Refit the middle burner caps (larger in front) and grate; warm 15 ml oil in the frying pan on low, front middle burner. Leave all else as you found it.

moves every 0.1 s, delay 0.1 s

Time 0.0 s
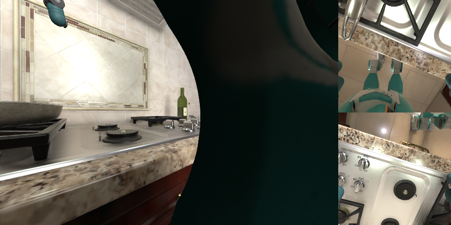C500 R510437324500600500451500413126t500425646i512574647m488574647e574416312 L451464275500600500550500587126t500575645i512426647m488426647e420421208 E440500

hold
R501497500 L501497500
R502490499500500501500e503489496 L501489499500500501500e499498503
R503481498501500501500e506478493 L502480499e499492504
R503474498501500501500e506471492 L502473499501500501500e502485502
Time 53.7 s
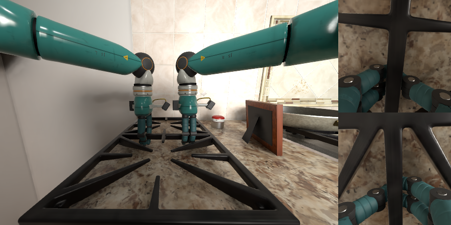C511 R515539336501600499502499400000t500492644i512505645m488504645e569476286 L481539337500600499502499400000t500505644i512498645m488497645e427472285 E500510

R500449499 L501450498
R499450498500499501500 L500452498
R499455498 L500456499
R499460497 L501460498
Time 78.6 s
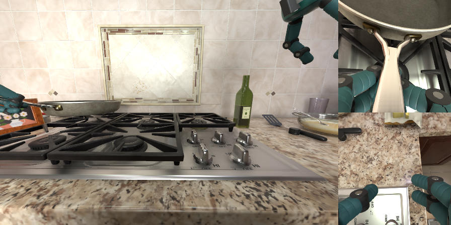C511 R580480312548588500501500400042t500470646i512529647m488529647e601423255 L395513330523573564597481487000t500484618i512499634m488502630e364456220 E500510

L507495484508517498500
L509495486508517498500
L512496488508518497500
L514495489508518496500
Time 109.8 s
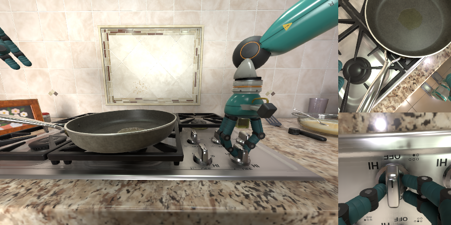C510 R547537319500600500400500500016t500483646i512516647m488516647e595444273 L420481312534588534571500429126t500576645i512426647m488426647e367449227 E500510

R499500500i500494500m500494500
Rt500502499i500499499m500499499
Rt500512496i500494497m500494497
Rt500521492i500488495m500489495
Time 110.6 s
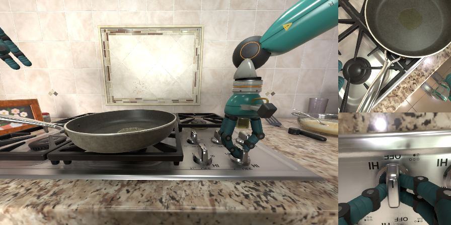C510 R547537319500600500400500500010t500485645i512512646m488512646e595444273 L420481312534588534571500429126t500576645i512426647m488426647e367449227 E500510

hold
R499500500500488499500
R499500500500475499500
R499500500499465500500
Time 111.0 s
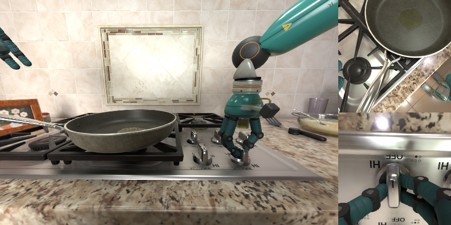C510 R547538319500600500401500488010t500485645i512512646m488512646e595444273 L420481312534588534571500429126t500576645i512426647m488426647e367449227 E500510

R500500500499457500500
R500500501500454500500e503504500
R500500501500453499500
R500500501500453499500
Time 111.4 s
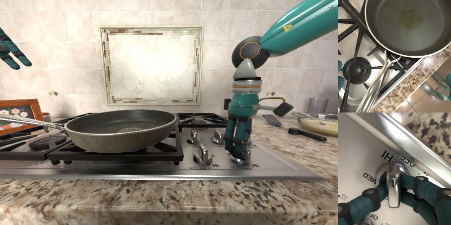C510 R546537318500600500435500424010t500485645i512513647m488512646e597447273 L420481312534588534571500429126t500576645i512426647m488426647e367449227 E500510

R501500502500454500500
R501500502500454500500
R501500502500453499500
R501500503500453499500t500521489i500481491m500482492
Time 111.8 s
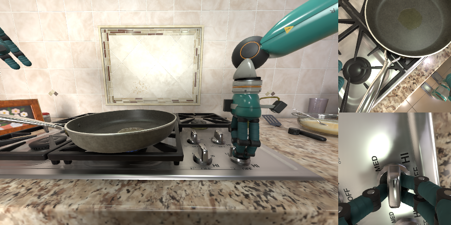C510 R546537318500600499499499400010t500486645i512513647m488513646e599450273 L420481312534588534571500429126t500576645i512426647m488426647e367449227 E500510

R501500503500453500500e502503500
R501500503501453500500
R501500504501453500500
R500500504500453500500
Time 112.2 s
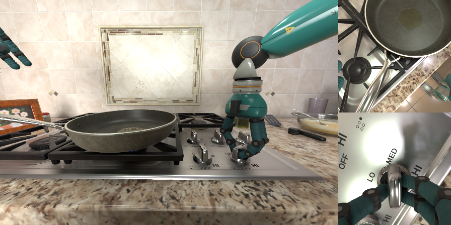C510 R546537318500600499565499424010t500486644i512514647m488513646e600452274 L420481312534588534571500429126t500576645i512426647m488426647e367449227 E500510

R500500505500454500500
R500500505501454500500e501502500
R500500505501454500500e501501500
R499500505501457500500e501503500
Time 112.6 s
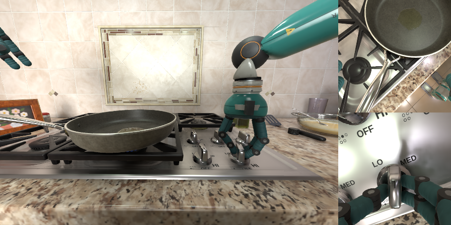C510 R547537318501600499597499475010t500486644i512514647m488513646e600454274 L420481312534588534571500429126t500576645i512426647m488426647e367449227 E500510

R499500505501462501500e501504500
R498500505501469501500
R498500506501477501500
R497500505501487501500
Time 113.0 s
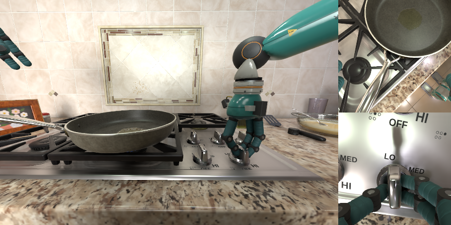C510 R547538318500600499595500530010t500486644i512514646m488513646e601455273 L420481312534588534571500429126t500576645i512426647m488426647e367449227 E500510

hold
R497500505
Rt500520491i500480491
Rt500516493i500484493m500486494
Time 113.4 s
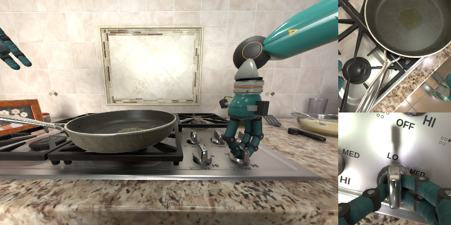C510 R547538318500600500594500534010t500486644i512514646m488513646e602456273 L420481312534588534571500429126t500576645i512426647m488426647e367449227 E500510

Rt500505498i500495498m500495498
Rt500499500i500501500m500501500
R497500505t500498500i500502500m500502500
R498500503500500500500t500497500i500503500m500503500
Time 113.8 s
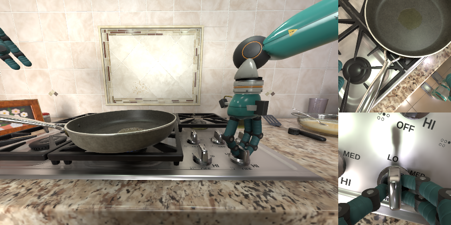C510 R547537318500600500594500534013t500485645i512515647m488515647e602456273 L420481312534588534571500429126t500576645i512426647m488426647e367449227 E500510

Rt500496500i500503500m500503500
Rt500488500i500513499m500513499
Rt500480501i500519500m500520500
Rt500477501i500523500m500524500
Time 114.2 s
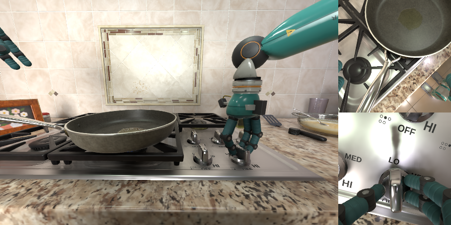C510 R546537319500600500594500534029t500476645i512523647m488522646e601456273 L420481312534588534571500429126t500576645i512426647m488426647e367449227 E500510

Rt500483500m500517500
hold
hold
hold
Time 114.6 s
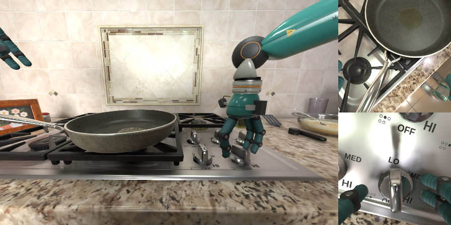C510 R547537319500600500594500534068t500457646i512542647m488542647e601456273 L420481312534588534571500429126t500576645i512426647m488426647e367449226 E500510

hold
R500499500
R500493500
R500486500
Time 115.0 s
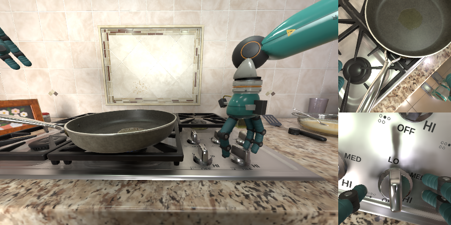C510 R547536319500600500594500534069t500456645i512543647m488543646e601455273 L420481312534588534571500429126t500576645i512426647m488426647e367449226 E500510

R500478500
R499472499
R499465497
R500460494
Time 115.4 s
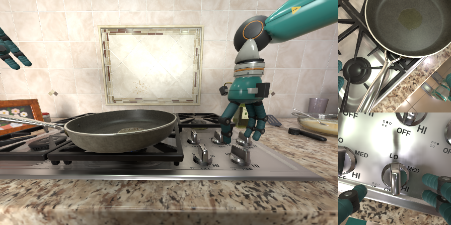C510 R546526318500600500594500534069t500456645i512543647m488543646e602452272 L420481312534588534571500429126t500576645i512426647m488426647e367449226 E500510

R500455492
R500452490e502476488
R500450489
R500452489
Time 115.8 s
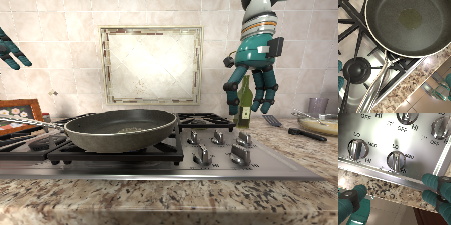C510 R547506315500600501594500534069t500456645i512543647m488543646e603443267 L420481312534588534571500429126t500576645i512426647m488426647e367449227 E500510

R500460491
R500470493
R500484497
hold
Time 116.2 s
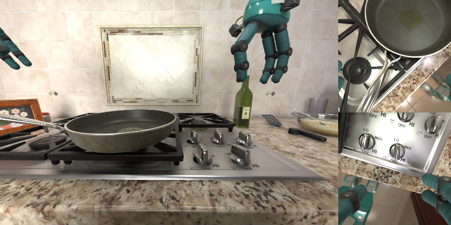C510 R547490311500600500594500534069t500456645i512543647m488543646e604436263 L420481312534588534571500429126t500576645i512426647m488426647e367449227 E500510

hold
hold
hold
hold
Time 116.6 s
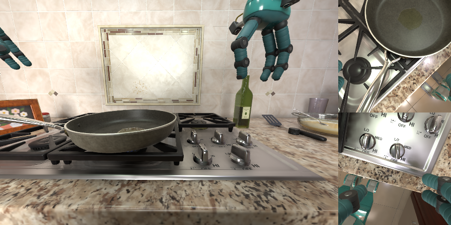C510 R547490311500600500594500534069t500456645i512543647m488543646e604435263 L420481312534588534571500429126t500576645i512426647m488426647e367449227 E500510

hold
R500501500
hold
hold
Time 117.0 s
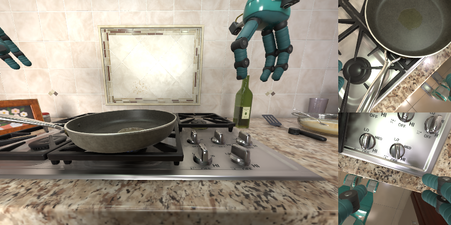C510 R547490311500600500594500534069t500456645i512543647m488543646e604435263 L420481312534588534571500429126t500576645i512426647m488426647e367449227 E500510

hold
hold
hold
hold
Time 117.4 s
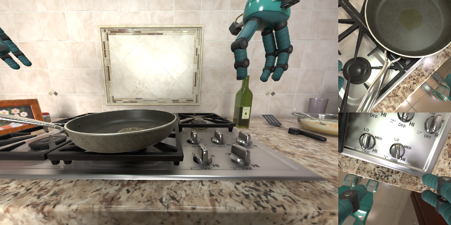C510 R547490311500600500594500534069t500456645i512543647m488543646e604435263 L420481312534588534571500429126t500576645i512426647m488426647e367449227 E500510

hold
hold
hold
hold
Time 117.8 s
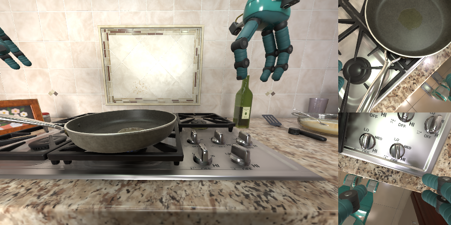C510 R547490311500600500594500534069t500456645i512543647m488543646e604435263 L420481312534588534571500429126t500576645i512426647m488426647e367449227 E500510

hold
hold
hold
hold
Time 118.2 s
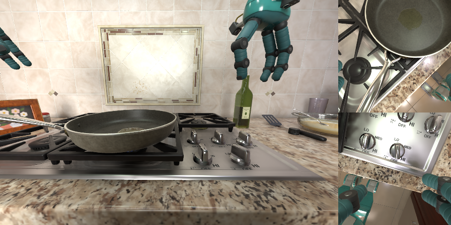C510 R547490311500600500594500534069t500456645i512543647m488543646e604435263 L420481312534588534571500429126t500576645i512426647m488426647e367449227 E500510

hold
hold
hold
hold
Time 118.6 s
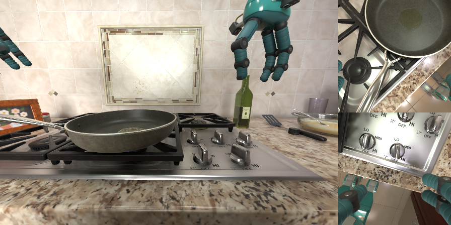C510 R547490311500600500594500534069t500456645i512543647m488543646e604435263 L420481312534588534571500429126t500576645i512426647m488426647e367449227 E500510

done
